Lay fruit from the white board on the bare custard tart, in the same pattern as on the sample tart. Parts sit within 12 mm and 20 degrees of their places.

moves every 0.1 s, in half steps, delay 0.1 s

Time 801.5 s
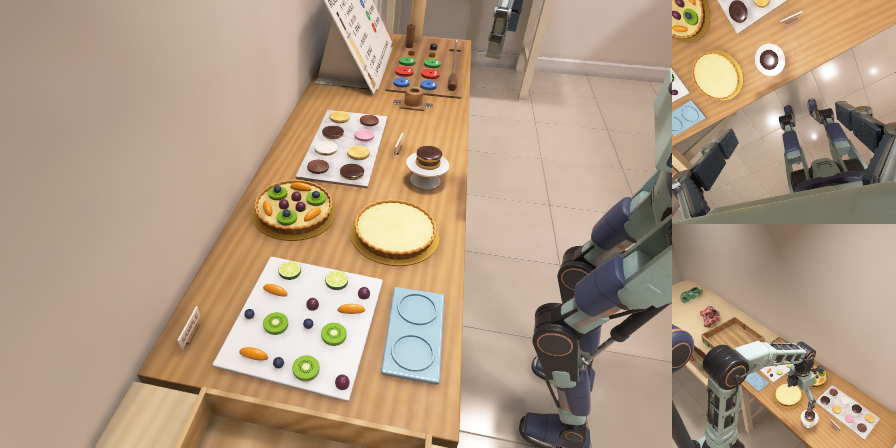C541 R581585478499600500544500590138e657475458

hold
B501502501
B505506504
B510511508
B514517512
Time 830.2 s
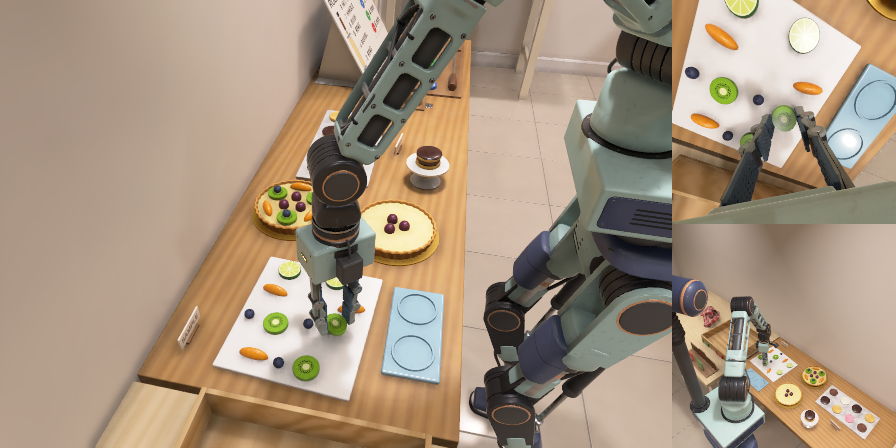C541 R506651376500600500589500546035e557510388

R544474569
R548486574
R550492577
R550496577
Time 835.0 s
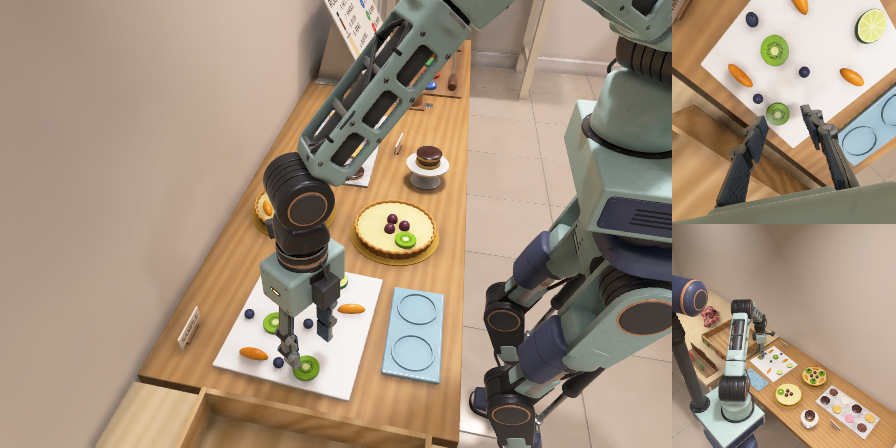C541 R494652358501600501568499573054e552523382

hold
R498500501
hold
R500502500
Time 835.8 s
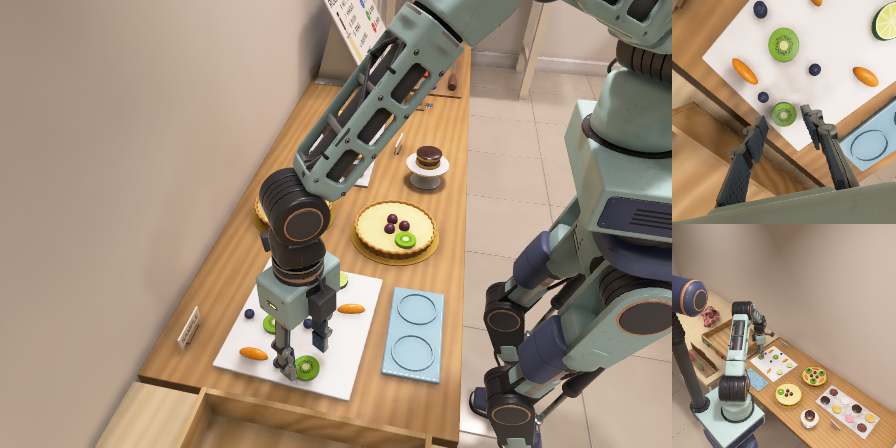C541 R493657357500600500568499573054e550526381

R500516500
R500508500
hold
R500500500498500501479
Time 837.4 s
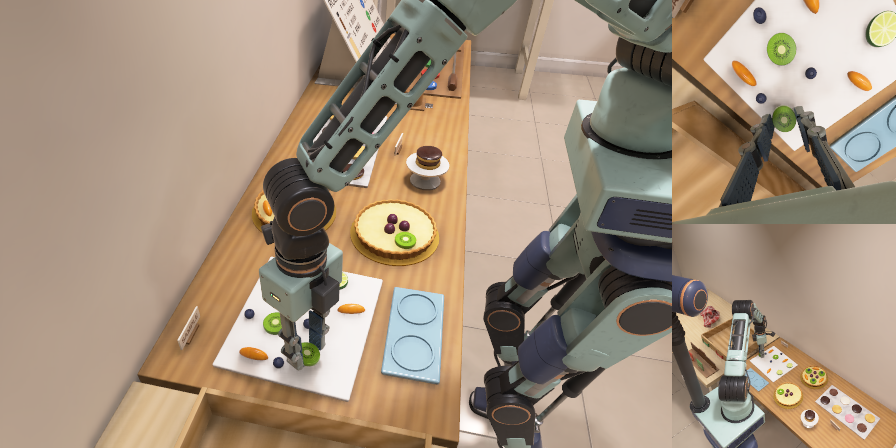C541 R495650361499600500565501576035e553517386

R532480589502488499500
R533490590500488497500
R533496590500488497500
R532498593500488500500
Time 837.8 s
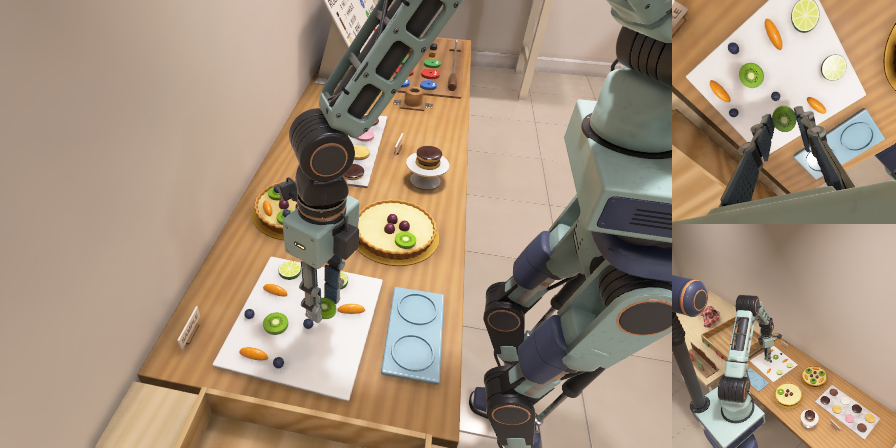C541 R501646381500600500558500582035e555508398

R533500590500488500500
R533500590500488497500
R533500590500488497500
R534502592500488500500
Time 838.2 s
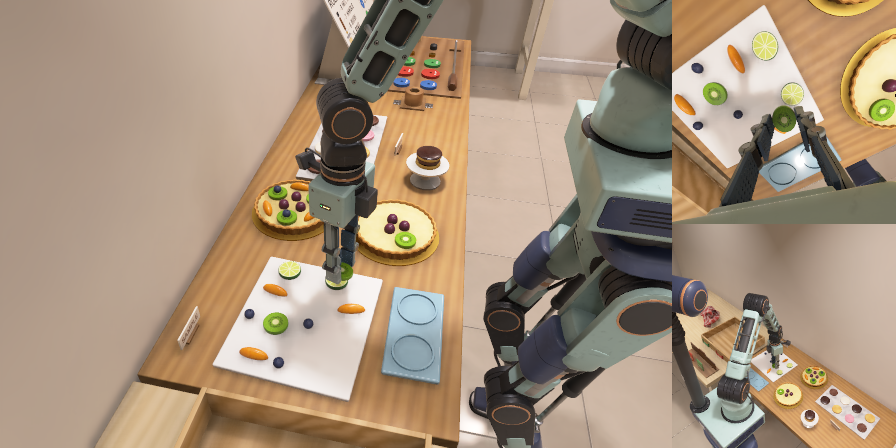C541 R508646401500600500550500587035e556503410

R534502592500488500500
R533502590502488499500
R531504592502488499500
R533506590502488499500
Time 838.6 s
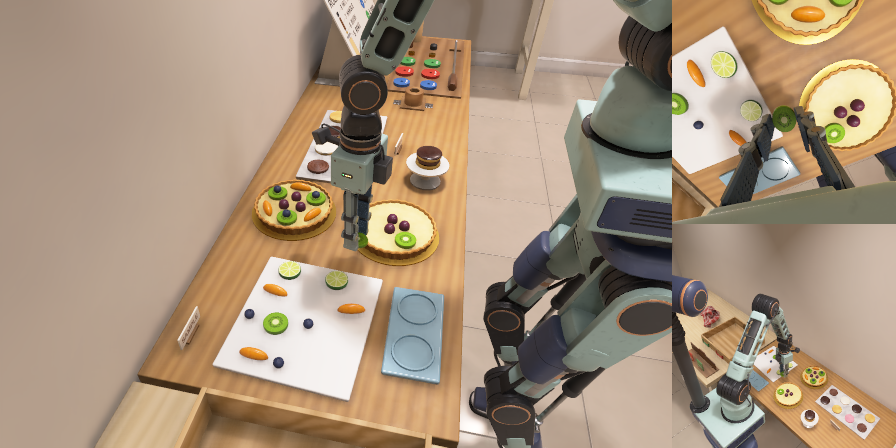C541 R515647421500600500541500591035e557500424

R530506580500488500500
R525508566500488500500
R516508548502490499500
R511508532502492499500
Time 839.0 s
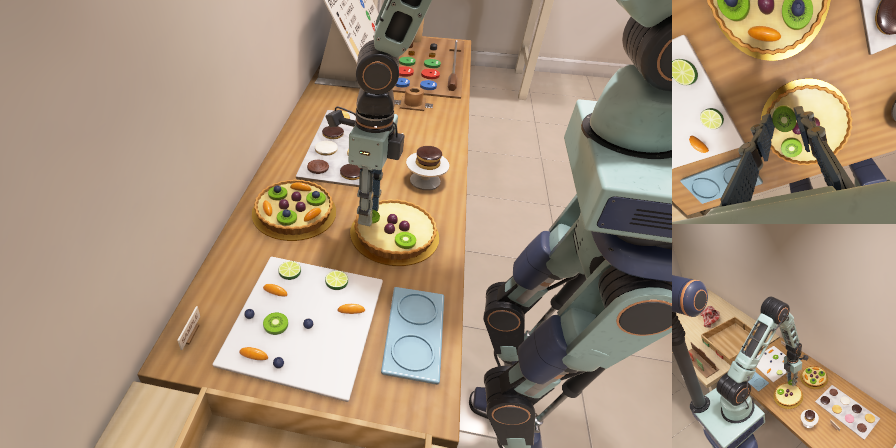C541 R521648438499600500533500594035e559500434

R506506515
hold
hold
hold
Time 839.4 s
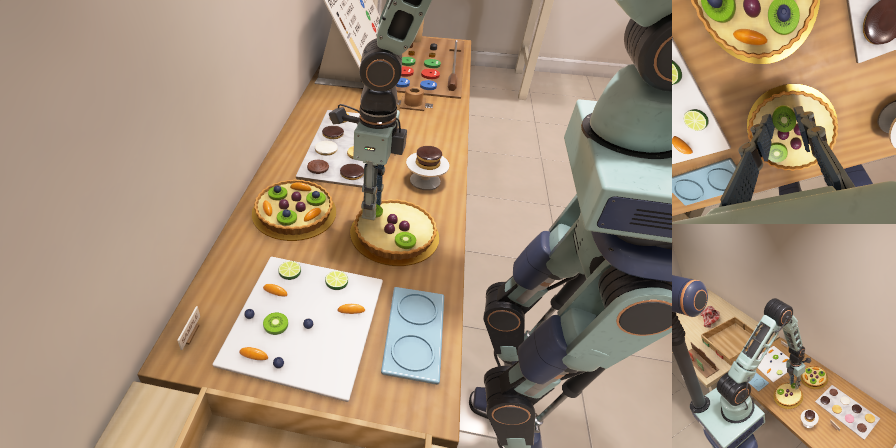C541 R522649440500600500531500595035e559500436

R499514498
R497528500
R497530500
R497524500
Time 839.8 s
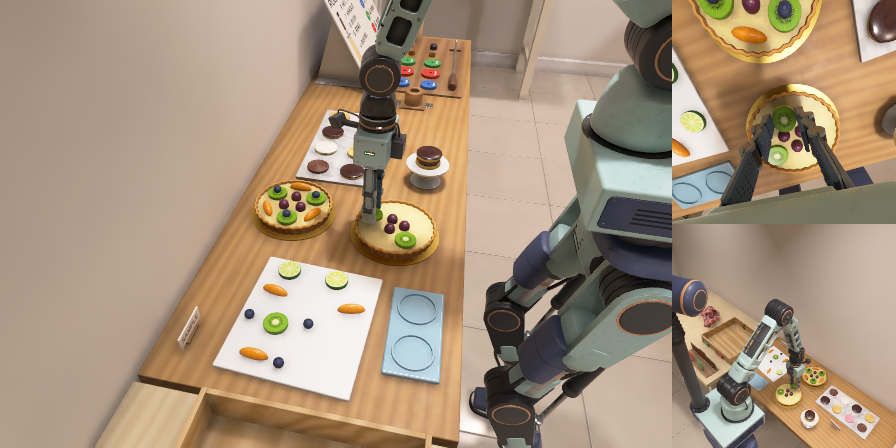C541 R522654440500600500531500595035e555504436

R500516500
R500508500498498501512
hold
R500500500500500500500
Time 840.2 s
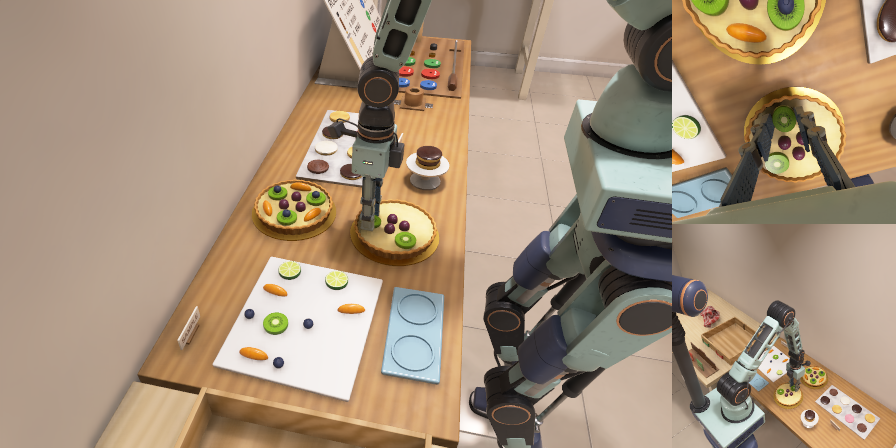C541 R522656440500600500530500595038e554505437

hold
R500498500
R501488502
R499474498
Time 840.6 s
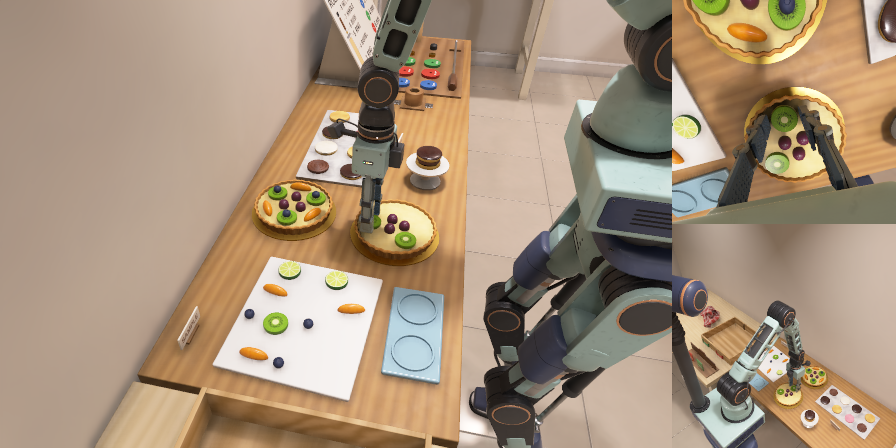C541 R522655440500600500530500595047e555504436

R488464484
R475460466500500500507
R462470446
R454480432
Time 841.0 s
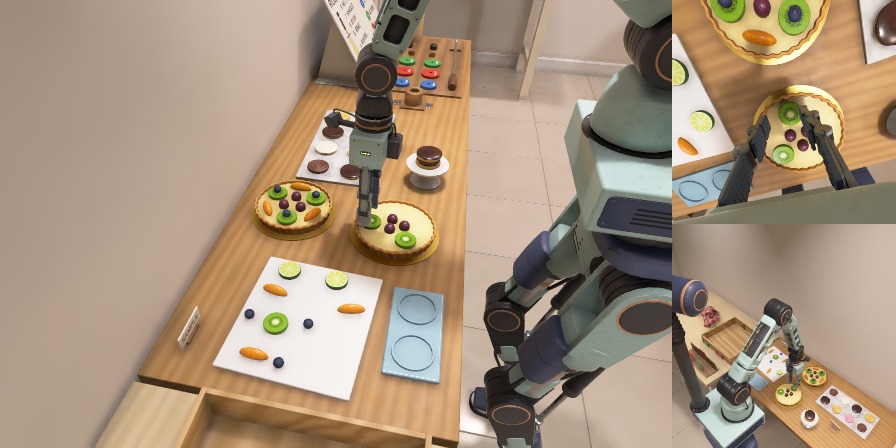C541 R518648435499600500530500595053e558500431

R449492426
R448498424
R446500425
R448500427
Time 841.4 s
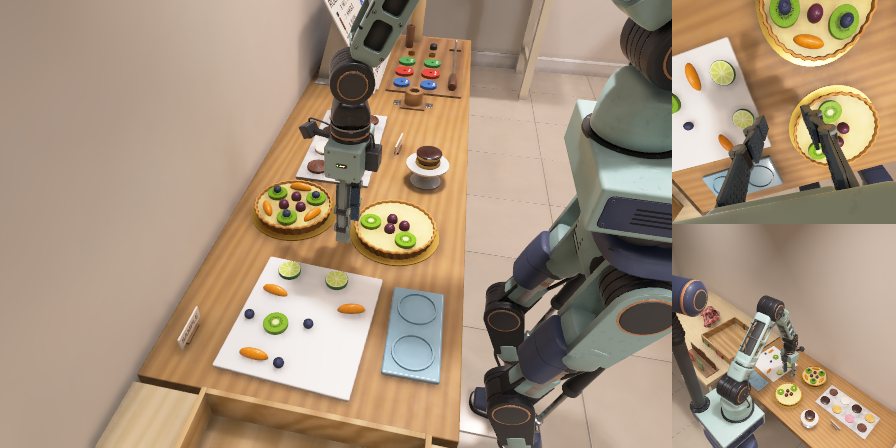C541 R507646419500600500530500595054e554504420

R448500427
R448502424
R448504424
R449506426
